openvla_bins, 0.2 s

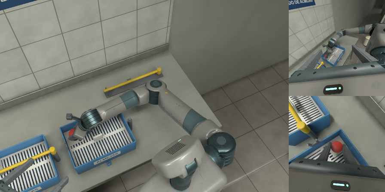R -355 189 1504, -50 35 79, 27 -80 53, 46. L -312 244 963, 40 -42 81, 90 36 -26, 128. Base. Camera 1454, 2 -55 -84

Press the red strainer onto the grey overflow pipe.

128 129 129 128 128 128 126 128 128 128 128 128 128 255 128 128 128
